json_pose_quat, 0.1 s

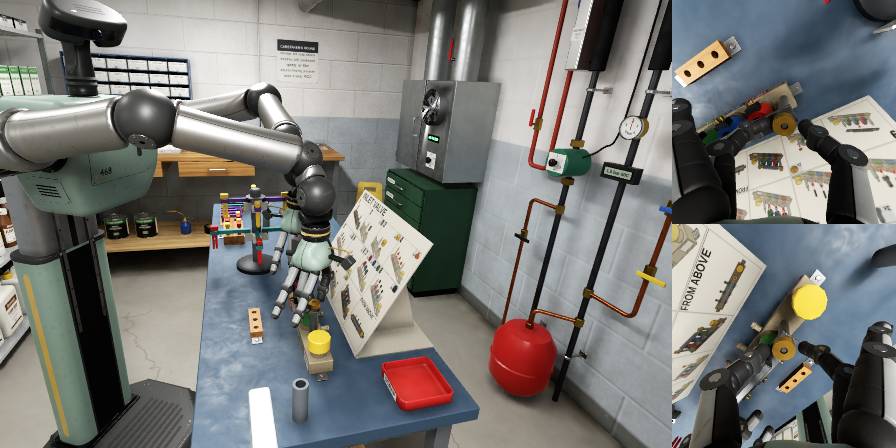R 688 -123 123, 1 0 -100, -33 -95 0, 32, tips 0 -26 145, 23 96 135, 0 24 147, -23 99 132. L 590 57 125, 0 1 -100, 7 100 1, 32, tips 0 26 145, 23 -99 132, 0 -24 147, -23 -100 132. Base. Camera 881 -814 564, -20 92 -35, 97 23 5
{"right": {"position": [0.688, -0.123, 0.123], "rotation": [0.001, 0.986, -0.165, 0.005], "gripper": 0.032, "thumb": [0.000, -0.026, 0.145], "index": [0.023, 0.096, 0.135], "middle": [0.000, 0.024, 0.147], "ring": [-0.023, 0.099, 0.132]}, "left": {"position": [0.590, 0.057, 0.125], "rotation": [0.002, -0.033, -0.999, -0.004], "gripper": 0.032, "thumb": [0.000, 0.026, 0.145], "index": [0.023, -0.099, 0.132], "middle": [0.000, -0.024, 0.147], "ring": [-0.023, -0.100, 0.132]}, "base": [0.000, 0.000, 0.000]}

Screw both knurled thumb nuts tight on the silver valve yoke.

{"right": {"position": [0.688, -0.124, 0.124], "rotation": [0.000, 0.999, 0.044, 0.005], "gripper": 0.033, "index": [0.023, 0.100, 0.131], "ring": [-0.023, 0.102, 0.129]}, "left": {"position": [0.590, 0.057, 0.124], "rotation": [0.002, -0.029, -1.000, -0.004], "thumb": [0.000, 0.026, 0.144], "index": [0.023, -0.102, 0.129], "ring": [-0.023, -0.102, 0.129]}}
